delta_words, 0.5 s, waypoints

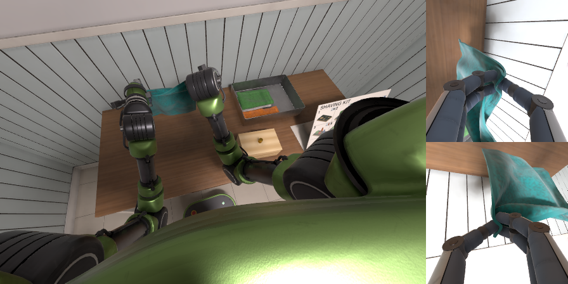R -81 458 487, -50 65 57, -79 -7 -61, 0, tips 0 -5 141, 12 7 144, -12 7 145. L -269 459 429, -23 64 73, -19 -77 61, 0, tips 0 10 143, 12 -7 144, -12 -7 144. Base. Camera 860, 0 90 43, 100 0 0

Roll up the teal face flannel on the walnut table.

R down 1 away 1t500512494i500491496m500489496 L down 1 away 1 close 1t500485492i500510496m500510496 B500500500
